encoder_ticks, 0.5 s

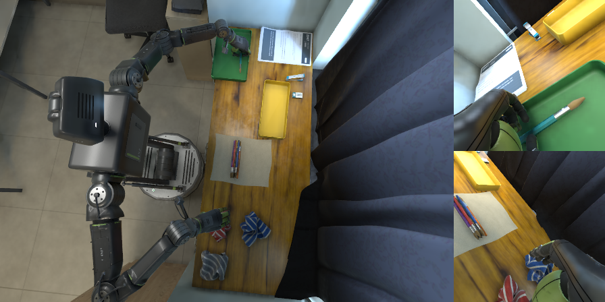R joints 92 80 -85 130 -104 64 -147, 410 -268 952, -1 0 -100, 94 34 -1, 96, tips 15 -12 123, 21 106 124, 4 106 125, -13 107 122, -28 104 102. L joints 17 62 -6 67 70 -55 -18, 482 595 768, -1 1 -100, -100 -6 1, 10, tips 17 -29 107, 18 -65 107, 6 -44 74, -10 -40 66, -22 -39 59. Torso joints 353. Base. Camera 467 -190 1922, -2 20 -98, 100 8 0
3100,2958,1086,3522,868,2779,379,96,15,-12,123,21,106,124,4,106,125,-13,107,122,-28,104,102,2242,2751,1980,2808,2848,1422,1847,10,17,-29,107,18,-65,107,6,-44,74,-10,-40,66,-22,-39,59,353,0,0,2048

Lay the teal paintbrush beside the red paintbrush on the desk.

3100,2958,1086,3522,868,2779,379,96,15,-12,123,21,106,124,4,106,125,-13,107,122,-28,104,102,2210,2743,1992,2806,2859,1448,1827,10,17,-30,106,17,-65,107,6,-44,75,-10,-40,66,-21,-39,59,353,0,0,2048
